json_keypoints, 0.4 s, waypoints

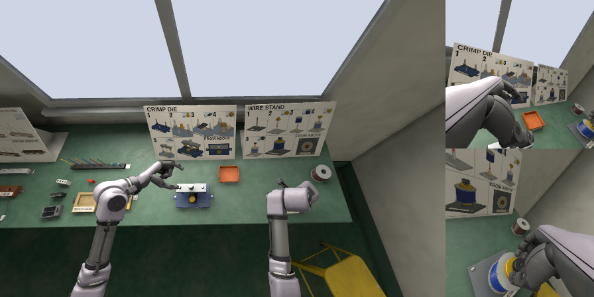R 406 -317 117, -1 0 -100, 52 -85 -1, 30, tips 15 24 125, 22 68 125, 5 70 125, -12 42 56, -28 40 51. L 441 172 232, -7 -82 -57, -100 9 0, 37, tips 15 -11 125, 24 -81 126, 5 -44 74, -11 -40 66, -27 -38 59. Base. Head 0 62. Camera 224 0 872, 47 0 -88, 0 -100 0
{"right": {"points": [407.2, -316.9, 236.6, 393.3, -295.3, 116.8, 419.2, -338.1, 116.5], "thumb": [14.7, 23.8, 124.5], "index": [22.4, 67.8, 124.8], "middle": [5.0, 69.8, 125.1], "ring": [-11.7, 42.4, 56.2], "little": [-27.7, 39.9, 51.0]}, "left": {"points": [449.4, 270.5, 301.0, 412.5, 174.9, 232.4, 469.0, 169.9, 232.3], "thumb": [15.1, -10.7, 124.7], "index": [23.6, -81.1, 125.7], "middle": [5.0, -43.7, 74.1], "ring": [-11.3, -39.9, 66.2], "little": [-27.1, -37.7, 59.4]}, "base": [0.0, 0.0, 0.000], "head": [0.001, 1.082]}

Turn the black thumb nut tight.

{"right": {"points": [402.4, -314.3, 237.0, 375.3, -311.5, 116.9, 430.2, -317.7, 117.1], "thumb": [15.1, 21.0, 124.5], "index": [22.2, 71.0, 125.4], "middle": [5.0, 72.3, 125.0], "ring": [-11.5, 39.6, 65.3], "little": [-27.5, 38.3, 57.5]}, "left": {"points": [449.2, 270.3, 300.8, 412.5, 174.7, 232.2, 468.7, 169.8, 232.2], "thumb": [15.2, -10.8, 124.7], "index": [24.0, -80.7, 125.5], "middle": [5.0, -43.7, 74.2], "ring": [-11.4, -40.0, 65.6], "little": [-27.1, -37.7, 59.5]}}
